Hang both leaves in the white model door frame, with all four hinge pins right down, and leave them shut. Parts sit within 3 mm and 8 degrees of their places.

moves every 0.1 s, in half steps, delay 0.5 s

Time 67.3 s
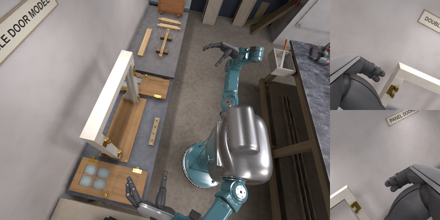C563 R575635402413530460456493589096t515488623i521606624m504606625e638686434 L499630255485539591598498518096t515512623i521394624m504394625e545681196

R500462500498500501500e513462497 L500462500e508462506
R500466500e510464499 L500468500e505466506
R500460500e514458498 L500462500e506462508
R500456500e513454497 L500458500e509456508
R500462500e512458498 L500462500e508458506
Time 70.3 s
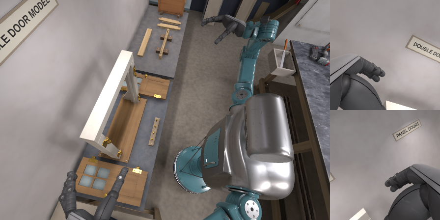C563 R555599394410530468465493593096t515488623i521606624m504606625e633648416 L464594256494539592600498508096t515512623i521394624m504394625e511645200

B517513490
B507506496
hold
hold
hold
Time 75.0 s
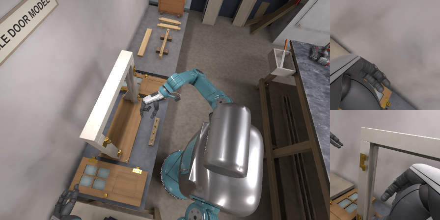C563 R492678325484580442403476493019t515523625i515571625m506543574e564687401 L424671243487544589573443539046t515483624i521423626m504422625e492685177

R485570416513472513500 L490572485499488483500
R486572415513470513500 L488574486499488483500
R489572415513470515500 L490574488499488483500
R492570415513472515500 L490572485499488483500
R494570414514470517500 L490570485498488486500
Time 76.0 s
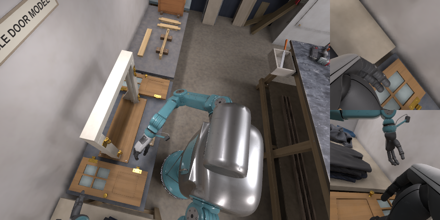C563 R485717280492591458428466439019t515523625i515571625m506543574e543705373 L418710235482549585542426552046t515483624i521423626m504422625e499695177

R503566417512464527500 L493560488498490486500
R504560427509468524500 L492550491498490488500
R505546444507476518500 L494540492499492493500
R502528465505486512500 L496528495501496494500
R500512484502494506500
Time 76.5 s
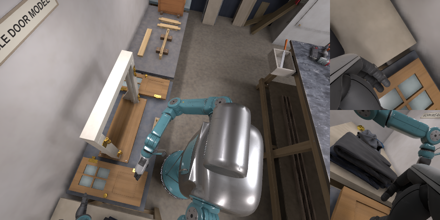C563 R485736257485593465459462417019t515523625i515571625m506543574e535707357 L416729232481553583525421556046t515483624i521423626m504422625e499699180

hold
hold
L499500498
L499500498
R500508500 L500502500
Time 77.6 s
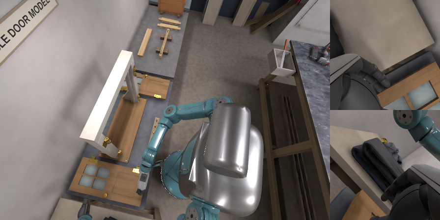C563 R485748244478592467481463409019t515523625i515571625m506543574e531706346 L414739230480554582516420557046t515483624i521423626m504422625e498701184

R501526502t500498500 L501526504
R503532500 L500526503
R503538500t501493501 L498522501503500500500
R504540499t502490502 L498518501
R503538500t502487503e514518488 L498514501
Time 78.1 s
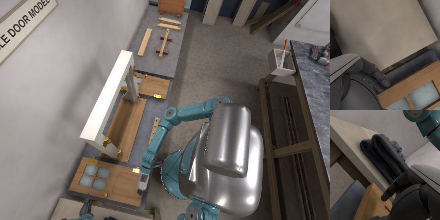C563 R485757244478592466482462409018t515525624i515571625m506543574e532708344 L415745231480553583516419556046t515483624i521423626m504422625e499703185

R503532500t502485503 L498512501
Rt501484503
Rt501483503
Rt501482503
Rt501481503
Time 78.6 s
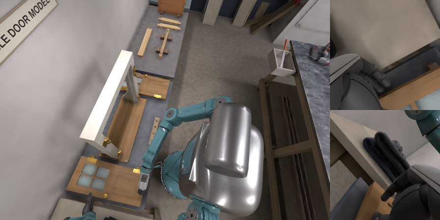C563 R485761244478592467482463409012t515531622i515571625m506543574e533710342 L415750232480551583516418555046t515483624i521423626m504422625e500705187

Rt501480503 L501500507501502502500
Rt502479503 L504498523504502502500
Rt502479502 L504498536508504501500
Rt502478502 L505500537514504501500
Rt502477501 L505502535523506502500
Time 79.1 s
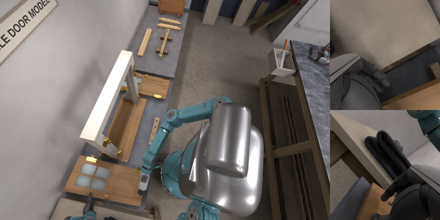C563 R485762243478592466482462409014t515528623i515571625m506543574e534710341 L415751232480552583516418555046t515483624i521423626m504422625e500705187

Rt502476501 L506502529530508501500
Rt502476501 L504504523533508502500
Rt502476501 L502506522531508503500
Rt502475501 L502506522528508503500
L502506522525506502500
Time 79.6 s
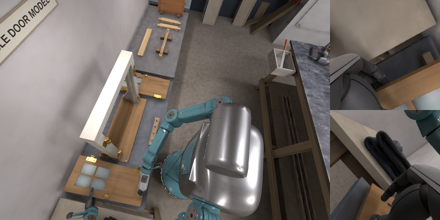C563 R485762243478591466482462409016t515527624i515571625m506543574e533710341 L416750240482542589520413545046t515483624i521423626m504422625e501708189

Rt502474501 L502508522524506501500
L501510520521506501500
Rt502473501 L499510521518506500500
Rt502473500 L502508522516504500500
Rt502473500 L503508519510502499500
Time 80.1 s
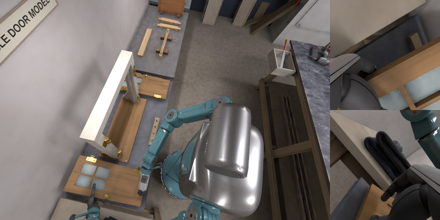C563 R485762242478591466482462409017t515525624i515571625m506543574e533710341 L418750247488516598524405518046t515484624i521423626m504422625e502712193

Rt502472500
hold
hold
Lt500494500i500506500m500504500
hold
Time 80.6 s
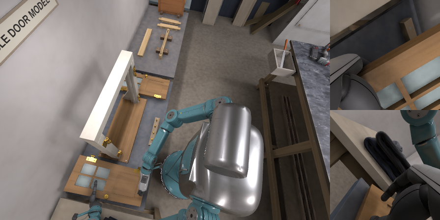C563 R485761242478591466482462409019t515524624i515571625m506543574e533710341 L419752251493501600525403502046t515484624i521423626m504422625e501713199

Li500506500m500504500
Lt500496500i500506500m500504500
Lt500496500i500506500m500504500
Lt500496500i500506500m500504500
Lt500496500i500506500m500504501
Lt500495500i500506500m500504501
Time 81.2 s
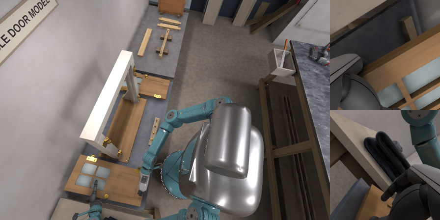C563 R485761242478591466482462409019t515523624i515571625m506543574e533710341 L419752252493500600525403502036t515478624i521429626m504426625e500713199

Lt500495500i500506500m500505500
Lt500495500i500506500m500506500
Lt500495500i500507500m500506500
Lt500495500i500507500m500506500
Lt499495500i500504500m500506500
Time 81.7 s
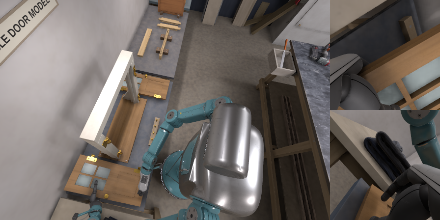C563 R485761242478591466482462409019t515523624i515571625m506543574e533710341 L419752252493500600525403502022t515473625i521438626m504433626e500713199

Lt499495500i500502499m500506500
Lt500495499m500506499
Lt500495500m500506500
Rt501474500 Lt500495500i500501499m500501499
Lt500496498i499506498m500503498
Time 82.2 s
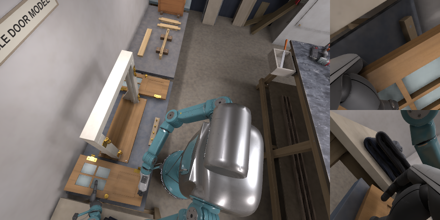C563 R485761242478591466482462409019t516523624i515571625m506543574e533710341 L419752252493501600525403502007t515465625i521444627m504442626e500713199

Lt502482492i498516494m500508495
Lt504469483i498524488m501513493
Lt505465480i498527486m501515492
Rt501474500
hold
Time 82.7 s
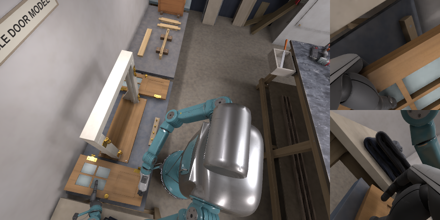C563 R485761242478591466482462409019t516523624i515571625m506543574e533710341 L419752252493500600525403502000t515460625i521445626m504445626e500713199

Lt506466481
R503526513
Rt501475500
Lt506466480
hold
Rt501476501
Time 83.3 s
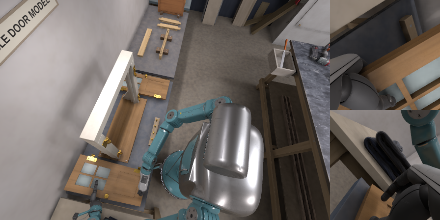C563 R485762242478591466482462409019t516523623i515571625m506543574e533710341 L419752252494501600525403502000t516459624i521447626m506447625e500713199

Rt501477501
Rt501478501
hold
Rt502479501
hold
Rt502480502
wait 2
R502500509
R502474512
R505444525501500502500
R509426542502500506500t499499501 L498492501503498503500
R514434567506500508500t498513500 L504482499504498507500
R519450586510500509500t498516500 L510472497507500512500
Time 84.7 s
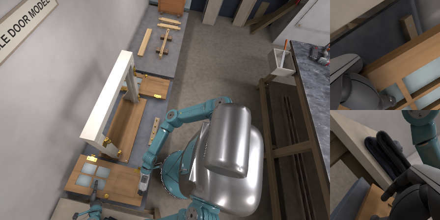C563 R486761243478592467482463409021t517521623i515571625m506543574e533710342 L419752252494500600525403502000t516458623i522447626m506447625e500713199

R521458594510500509500 L518460493510502518500
R521460597510500509500 L524446491514502523500
R522462599510500509500 L532436489515502527500
R522466599512500511500 L538430486516502531500
R521470600513500510500 L547428487517502536500e560516466
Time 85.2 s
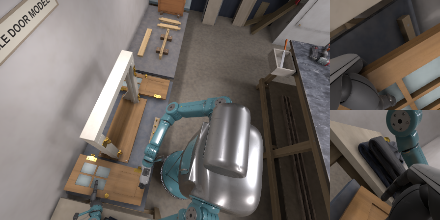C563 R488746257473592472484467407026t515516625i515571625m506543574e535707358 L420750252494498600529404500000t516458623i522447626m506446626e503714198

R522476601513500510500 L552428488515502537500
R522482601512500508500 L558428488512502537500
R523488603510500509500 L562430487511502535500
R523492603512498511500 L567436486511502535500
R523498603513500510500 L571440485511502538500
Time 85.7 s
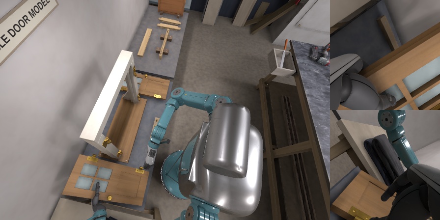C563 R493737284464591481486475404021t515522625i515571625m506543574e544699380 L429733249498486599553416489000t516458623i522447626m506446626e516719189

R520504603513500510500 L575446484511502538500
R522508604513500510500 L580452483509502536500
R523510603512500511500 L581458482509502536500
R523512603512500511500 L584464482509502536500
R520512603513500510500 L586470481509502536500
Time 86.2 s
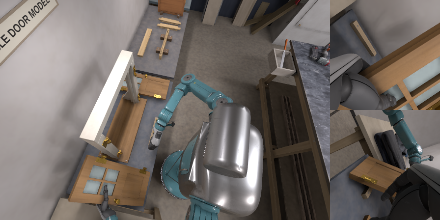C563 R498733311455589491489484402021t515522625i515571625m506543574e561688399 L446715245505478597577439482000t516458623i522447626m506446625e535723185

R519514601513500510500 L587474480509502536500
R520524593510500509500 L586476481512502537500
R518538578509500508500 L578470484514504535500e559494518
R510546549507500505500 L543448501519506526500e525488487
R504544520 L502428522524508516500e480500485
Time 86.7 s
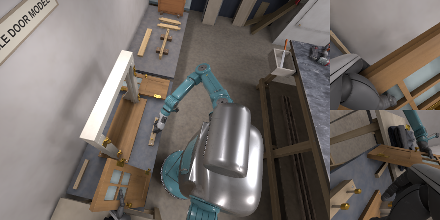C563 R504736340447584500490494401021t515522625i515571625m506543574e582676408 L468704240513474596593470479000t516459624i522447626m506447625e556726189

R500528503 L460436549519510507500e435516500
L435460569510510502500e408522509
R500502500 L438476585504506502500e413518518
L454484595
L481488605502498499500
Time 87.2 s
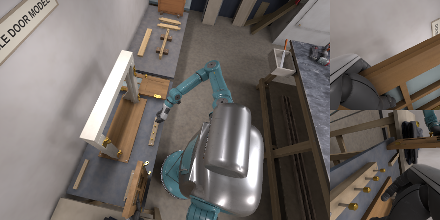C563 R507745356442581505490499401021t515522625i515571625m506543574e591673409 L483693239523466591597498475000t514460624i521449625m506448625e566725192

L503492610502494499500
L516492609502492499500
L518494610502490499500e498510535
L516496609502492499500e487508529
L516496609502494499500e475506526
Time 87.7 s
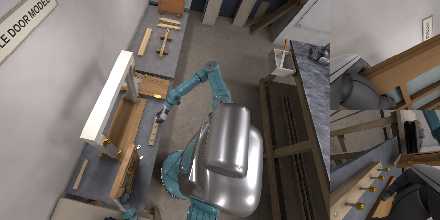C563 R507746356442581506490500401021t515522625i515571625m506543574e590674409 L470687261528463589596502470000t514460624i521449625m506448625e547730197

L514498611502494499500e465504529
L511498610e454502533
L508500610502496499500e461504553
L507500609e483506582
L506500607e498504598
